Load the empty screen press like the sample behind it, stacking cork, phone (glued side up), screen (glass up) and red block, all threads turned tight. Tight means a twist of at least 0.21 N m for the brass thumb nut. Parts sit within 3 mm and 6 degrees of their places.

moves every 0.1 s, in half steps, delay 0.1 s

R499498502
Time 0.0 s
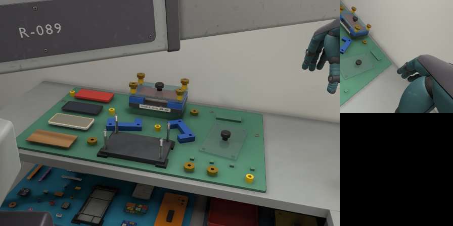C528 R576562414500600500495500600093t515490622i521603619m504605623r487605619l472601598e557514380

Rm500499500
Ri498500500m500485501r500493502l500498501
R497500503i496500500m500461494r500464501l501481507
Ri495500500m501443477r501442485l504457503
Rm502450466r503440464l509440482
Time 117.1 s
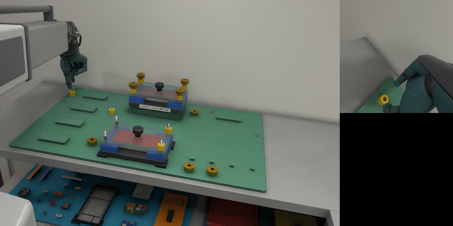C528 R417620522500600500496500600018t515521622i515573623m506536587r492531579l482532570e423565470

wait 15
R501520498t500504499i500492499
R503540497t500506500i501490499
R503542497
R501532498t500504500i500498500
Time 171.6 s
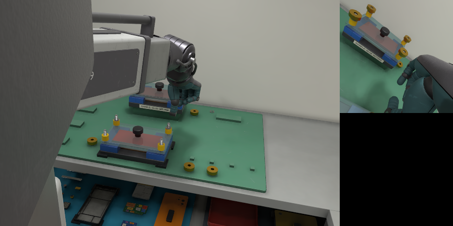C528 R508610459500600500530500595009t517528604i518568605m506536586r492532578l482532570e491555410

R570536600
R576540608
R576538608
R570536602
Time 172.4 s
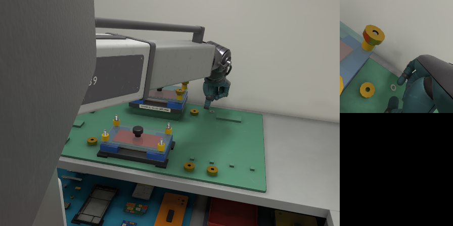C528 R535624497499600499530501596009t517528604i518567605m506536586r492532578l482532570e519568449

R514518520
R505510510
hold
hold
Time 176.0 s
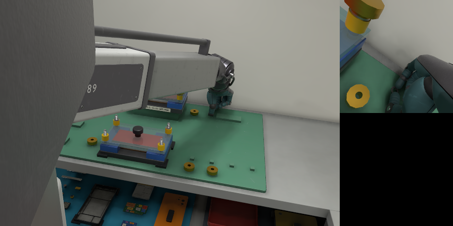C528 R539634502500600500530500595000t518535604i519558604m506536587r492532578l482532570e522577454

Rt500502498i500496498m500498496r500499496l501499497
R499498502l502499496
R499490502t500504498i501495498m500498496r500499496
R499482502i501495497m500498496r500499496l502499496
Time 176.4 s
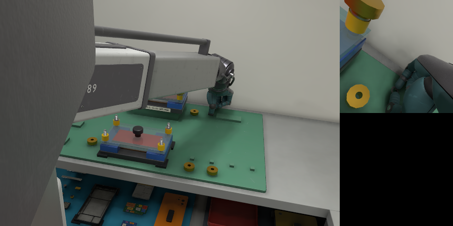C528 R539634502500600500530500595000t518535604i519558604m507535584r492531576l482532568e522577454

R500480500m500498496r500499496l501499496
R500486500m500499496r500499496l501499496
R500492500t500504497m500499496r500499496l501500497
Rm500499496r500499496
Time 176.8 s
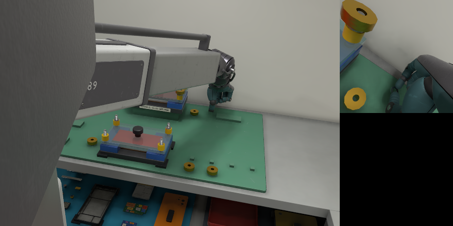C528 R539630502500600500530500595000t518535605i519558604m507533579r492530572l483530563e522574454

hold
Rm500500497r500500496l500501499
R492496488500496500500
R479486463500490500500
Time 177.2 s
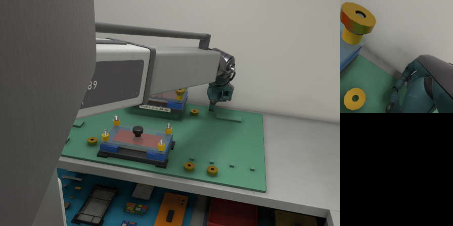C528 R539630502500600500530500595000t518536605i519558604m507532575r492529569l483530560e522573454

R464474432498482499500m500501499r500500497
R449468406497474500500
R441464391497470500500
R437464386496468502500
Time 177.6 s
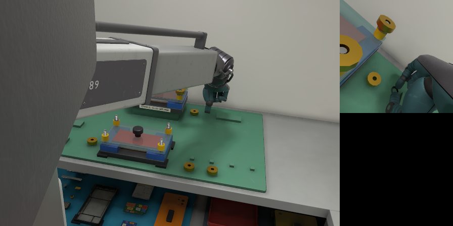C528 R532625489500600499518501598000t518536605i519558604m507533573r492529566l483531559e518569441

R437466386496468502500
R436468384496466502500
R434472383496466502500
R436478384496468502500
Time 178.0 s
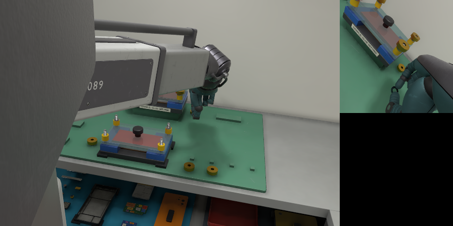C528 R519618464501600498495502600000t518536605i519558604m507533573r492529566l483531559e510561418

R441482391496470502500
R446484401494472500500
R452488414494476500500
R462492431496480502500
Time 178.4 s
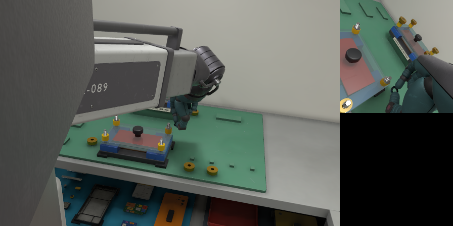C528 R507614444502600497475503597000t518536605i519558604m507533573r492529566l483531559e502556398

R474498451497484500500
R484506470497490500500
R492508485
R497504497499498502500
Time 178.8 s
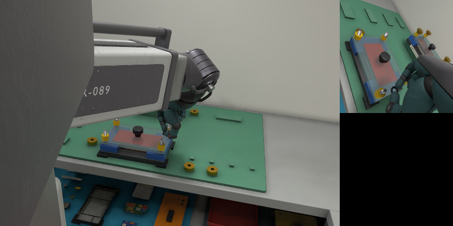C528 R500612430503600496463505593000t518536605i519558604m507533573r492529566l483531559e498555389

R499502502
hold
hold
R499500502
R494502500
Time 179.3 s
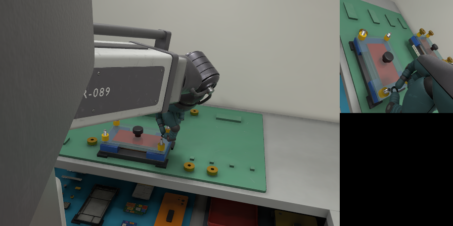C528 R499613429502600495461505592000t518536605i519558604m507533573r492529566l483531559e498556388

R491504498
R491506498
R496508499
R499508502
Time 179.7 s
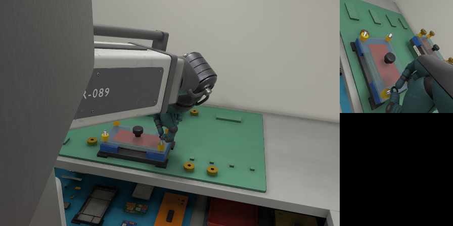C528 R498614428502600495461506592000t518536605i519558604m507533573r492529566l483531559e496556388

R499506502
R499506502
R502506501
R502504501
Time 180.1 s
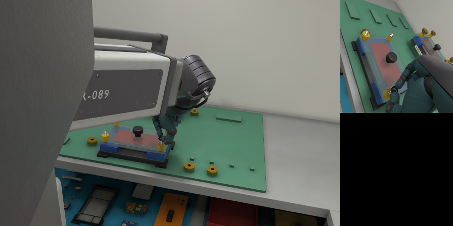C528 R498615428502600495461506592000t518536605i519558604m507533573r492529566l483531559e496557387

hold
hold
R499502502t499502498i500497498
Rt500501500i500499500r500500499l501500500
Rt500499500i500501500r500500501l501500500
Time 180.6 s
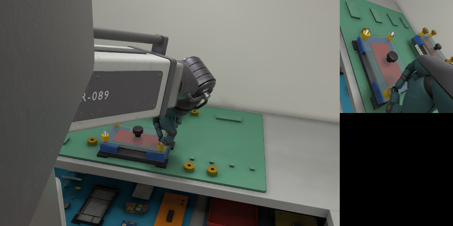C528 R498616428502600495461506592000t518536605i519558604m507533573r492529566l483531559e496558387

Rr499500500l500500501
Rt500498500i500502500r500500499l500500501
R500498503t500496500i499505501m500500505r500500503l500500505
R500488503t500493500i499507501m500501507l500501505
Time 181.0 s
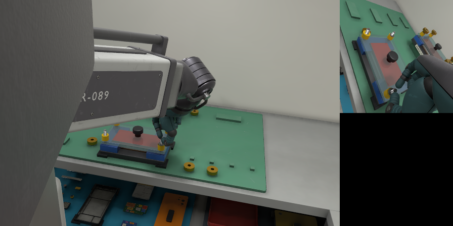C528 R498616428502600495461506592000t518534605i519560604m507533573r492529567l483531559e496558387

R500478503t500494501i499507501m500501504r499500503l500500504
R500484500t499497499m500501503r499501503l500500505
R500494500t500499499m500501503r499501503l500500505
Rr500501503l500500505
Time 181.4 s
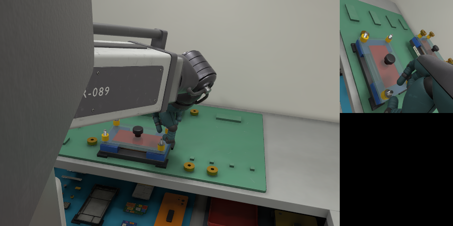C528 R498613428502600495461506592008t517528604i518567605m507534579r492530572l482531565e496555387

R500500503m500501503r500501503l500501503
Ri500501500m500501503r500501502
Rt513507503i500506502m499501508r500501503
Rt534522501i499528508m497524532r498507517l500502505
Rt545540491i502557498m497573537r493545541l492521528
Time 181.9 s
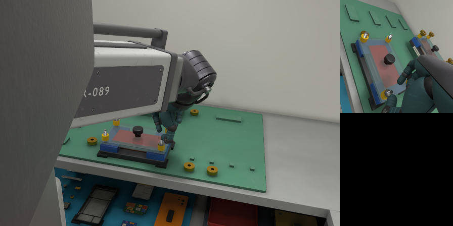C528 R498613428502600495461506592008t526531606i518572607m506536588r492531578l482532569e496555387

Rt535552477i508560486m498600512r492584531l482558531
Rt508554470i507538484m500587483r494594501l479580508
Rt489540476i507517487m501542480r497563481l485565486
Rt491519486i503505495l494525487
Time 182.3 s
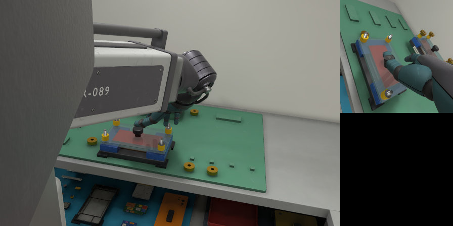C528 R498613428502600495461506592031t569591581i524635598m504640607r483622610l462600598e496555387

Rt492504499i503498502m501497502r500508493l499504496
Rt495493510i502490510m500459520r501483512l500496503
Rt489485517i502479517m501408507r504432518l506465514
Rt482481516i502478516m501398472r507399486l516430501
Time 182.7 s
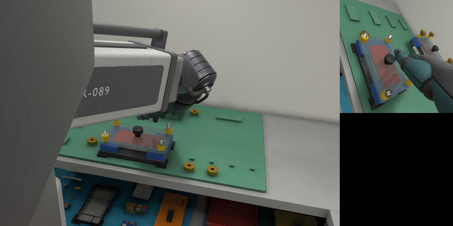C528 R498613428502600495461506592011t556598581i528631602m504619619r483625608l460610591e496555387

Rt478484510m501430453r508415458l520426475
Rt485490505i500492504l508452466
Rt494495501m500495489r502490478l508483476
Rm500499493r500497491l505498493
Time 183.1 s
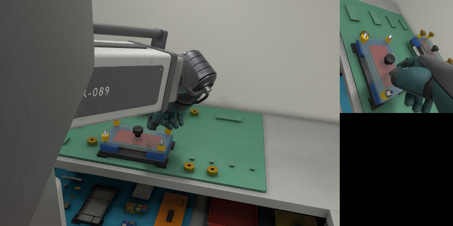C528 R498613428502600495461506592000t534581594i529612615m506530581r491528579l476532577e496555387

R498498506500504500500r500499494l503499494
R485490527500518500500t500499500l502500496
R469482552498536499500r500500498l501500496
R451472582498556499500r500500499l501500498
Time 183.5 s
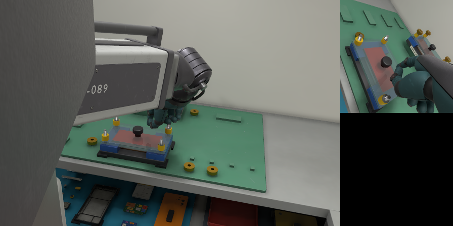C528 R496611431502600494470506595000t533579594i529610615m506529574r492526569l481529566e494554388

R440468601498570499500
R433464611500576500500
R429464613500578500500
R429468616501582498500
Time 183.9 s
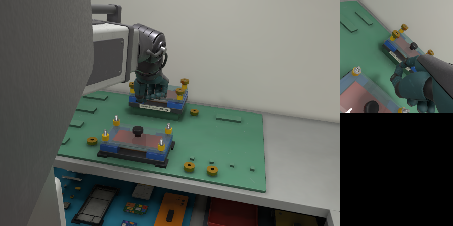C528 R483604452498600492520508598000t533578594i529611615m506529574r492526568l481529565e476549402

R429476616501582498500
R431484617501582498500
R431494617500582500500
R431506614502582501500
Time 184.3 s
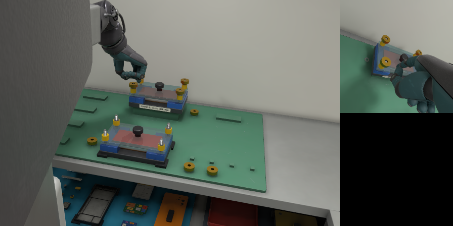C528 R468600476495600494571508569000t533578594i529611615m506529574r492526568l481529564e453545429

R433520609502580501500
R443546594500568500500
R456568576500552500500
R470576553502538501500
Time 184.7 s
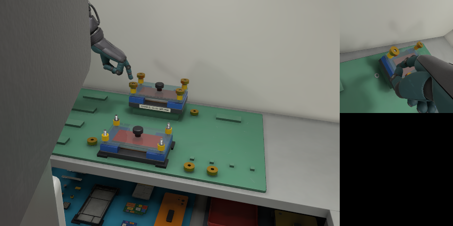C528 R455607497492600497597508523000t533578594i529611615m506529574r492526568l481529564e435549461

R480570536502526501500
R486554522500516500500
R491538513500510500500
R496520507
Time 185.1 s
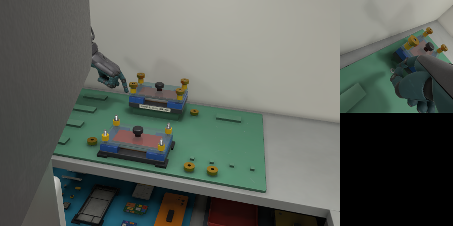C528 R450620505492600499600508506000t533578594i529611615m506529574r492526568l481529564e429562475

hold
hold
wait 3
R503498500
hold
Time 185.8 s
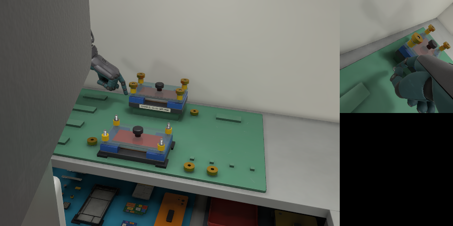C528 R450622505492600499600508505000t533578594i529611615m506529574r492526568l481529564e428564476

hold
hold
R508510497
R514520493500500503500
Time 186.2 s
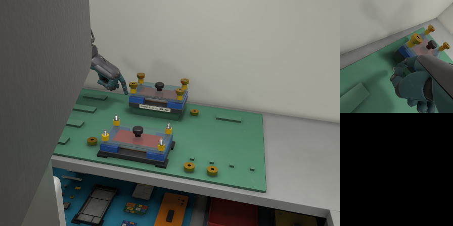C528 R450622505492600499600508505000t533578594i529611615m506529574r492526568l481529564e428564476

R518526494
R517524496
R515520497
R513516498
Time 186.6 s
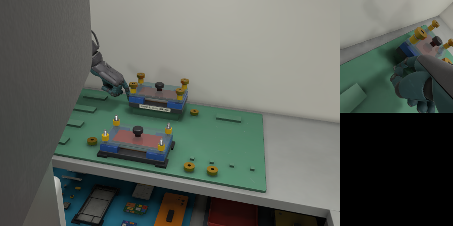C528 R453627504491600500599509505000t533578594i529611615m506529574r492526568l481529564e432568475

R507510498
R503506500
hold
hold
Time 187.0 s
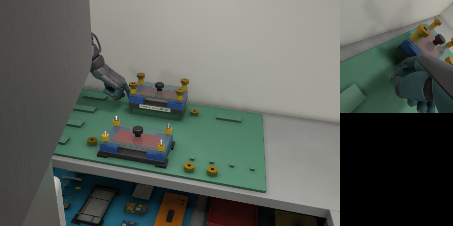C528 R455629503491600499599509505000t533578594i529611615m506529574r492526568l481529564e433570475

hold
R502502501
R502504501
R500506500
R500506500
R500508500
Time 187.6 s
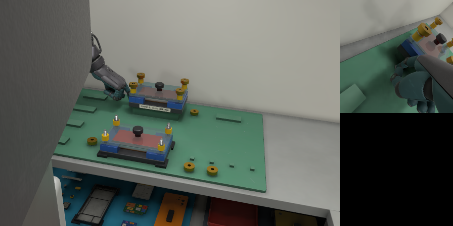C528 R455630504491600499599509505000t533578594i529611615m506529574r492526568l481529564e433571475

R502508501
R502500501
Ri501499501
Ri501498501
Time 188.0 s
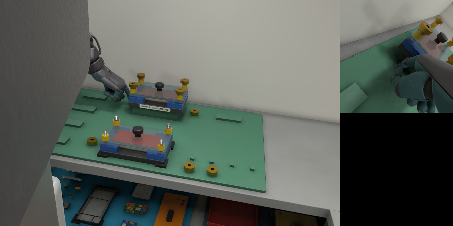C528 R455630504491600500600509505000t533578594i529611615m506529574r492526568l481529564e433572475

hold
Ri501500500
Ri500499500
hold
R500502500500500500500
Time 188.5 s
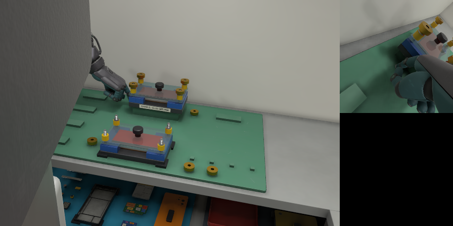C528 R455630504491600500599509504000t533578594i529611616m506529574r492526568l481529564e433571475

hold
R496502502
R492502503
R483502504
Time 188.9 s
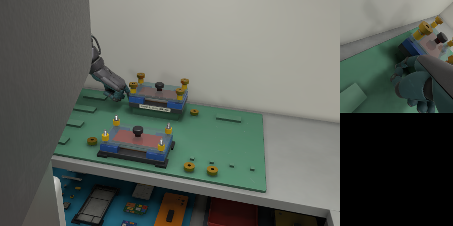C528 R454630504491600500600509504000t533578594i529611615m506529574r492526568l481529564e432572475

R476502506i500498501
R472500508
R469500508
R467502508i500497501
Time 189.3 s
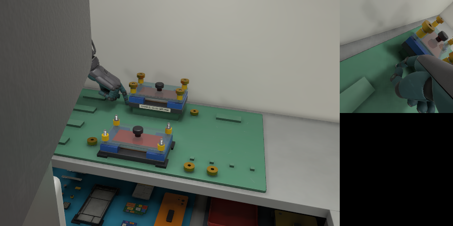C528 R450630505491600500600509504000t533578594i529611615m506529574r492526568l481529564e428572476

R467502508
R467500508500500500500i499497502
R471500506
R479502506
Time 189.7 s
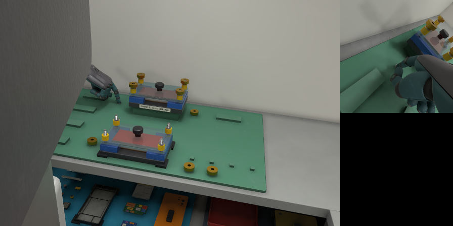C528 R443630506492600500600508504000t533578594i529611615m506529574r492526568l481529564e422572477

R486502504i500499501
R493498502i500498501
R499492502
R502482501i500497501
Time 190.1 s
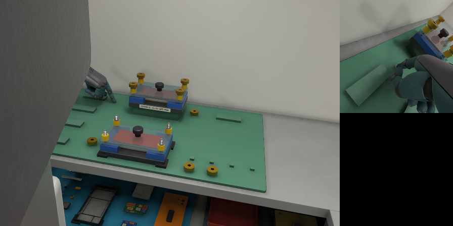C528 R439630507492600500600508504000t533578594i528610616m506529574r492526568l481529564e419572478

R502472501i501502499
R500464500i501503498
R500458500i500502499
R500468500
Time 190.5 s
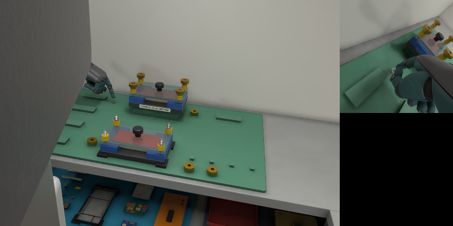C528 R439625507492600500600508504000t533578594i529610616m506529574r492526568l481529564e419567478

R503486500
hold
R502500501
hold
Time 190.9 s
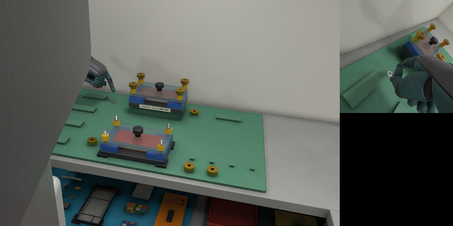C528 R439621507492600500600508504000t533578594i529611616m506529574r492526568l481529564e419563478

Rt499496504i499499500
Rt497478518i495498501m500501503r499501501
Rt493452527i491495502m501503507r499502504l501501501
Rt489434524i490494502m501504509r500502504l501502504
Rt487436511i493495502m500506510r500504507
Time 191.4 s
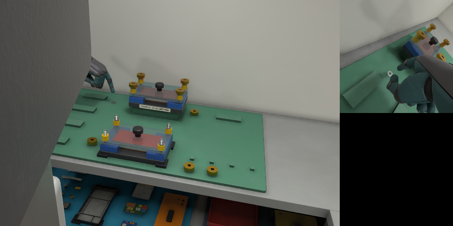C528 R439621507492600500600508504000t530557612i523608617m506530577r492527570l481529565e419563478

Rt488455501i496497501m500504506r500502504
Rm500503504l501501502
Ri499500500r500501502
Rt499498499i499500500r500502502l501502502
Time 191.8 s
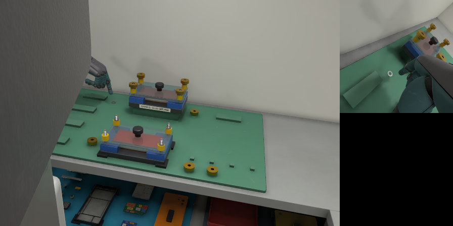C528 R439621507492600500600508504061t516493623i516603619m506536586r492530576l481530568e419563478

R504500501t500503499i500497501
R507500501t500507499i500493502
R511502502498500499500t500510500i500491503
R513504503500500497500t500510500i500492502
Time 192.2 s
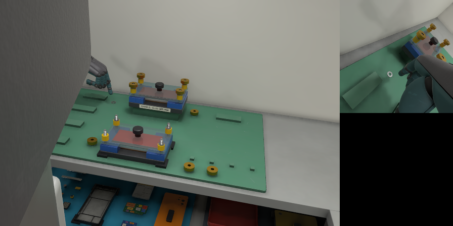C528 R440621507492600500600508504059t515494622i516600620m506536587r492532578l482532570e419563478

R516506503t500510496i499493501
R517506504500500497500t500511488i500492494
R520506504500500497500t500509487i500491489
R522508505501500496500t501509489i501490484
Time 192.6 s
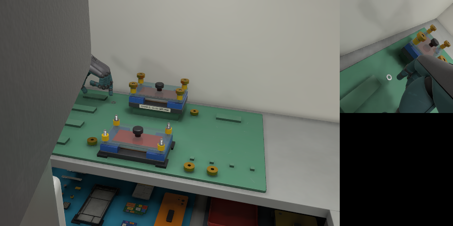C528 R443622508493600499600507504039t515508617i515589621m506536587r492532578l482532570e421565479

R520508504t501509493i501490488
R520506504500500497500t501509495i501490494
R519506503500500497500t501510497i501490499
R517506504500500497500t501504499i501495500
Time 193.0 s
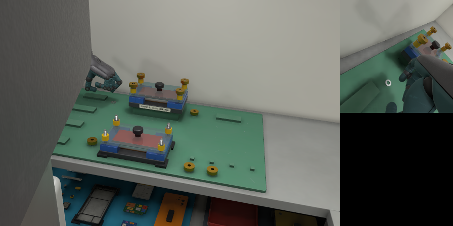C528 R447623509496600500600504504021t517520605i516576605m506536587r492532578l482532570e424567480

R515506505500500497500t501504500i501495500
R515506505t500502500i500496500
R515508505501500498500
R514508502t500500499i500499500
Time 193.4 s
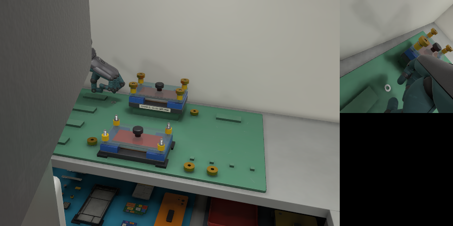C528 R450625509497600499600503504011t517526604i518569605m506536587r492532578l482532570e426568480

R511506502500500497500t500501499i501496498m500499498r500499498l501500499
R511506502i500500499m500500499r499500500l500500501
R509506502i500501500l500500501
R509506502t500501501m500501501
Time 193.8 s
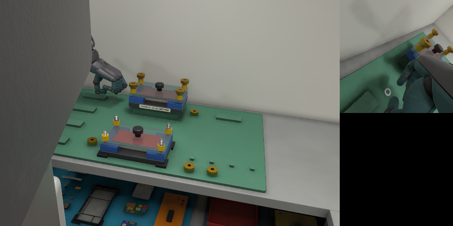C528 R452626510499600500600501505009t517527604i518566605m506536586r492531577l482532570e427570481

R507506501501500498500
R507506501
hold
R502504501
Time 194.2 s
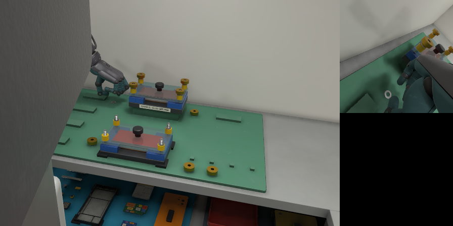C528 R454627510500600500600500505009t517528604i518568605m506537587r491532578l481532571e428571481

hold
R500504500
hold
hold
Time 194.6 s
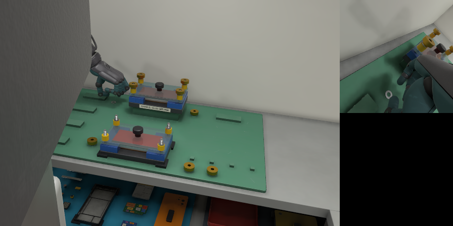C528 R454628510500600500600500504009t517528604i518568605m506537587r491532578l481532571e428572481

hold
R502512501498500499500
R502524501
R502524501
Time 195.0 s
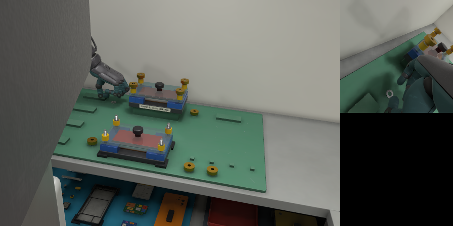C528 R454630510500600500600500505009t517528604i518568605m506537587r491532578l481532571e428573481

R503518500
R503512500
R500508500
R500504500
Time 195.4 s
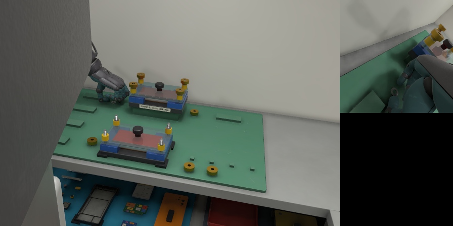C528 R454633510500600500600500504009t517528604i518568605m506537587r491532578l481532571e428577481

hold
hold
Ri499499500
hold
R502502501
R502504501
hold
R500502500i500500501
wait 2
Rt500503499i500497500
Rt500505500i500495500
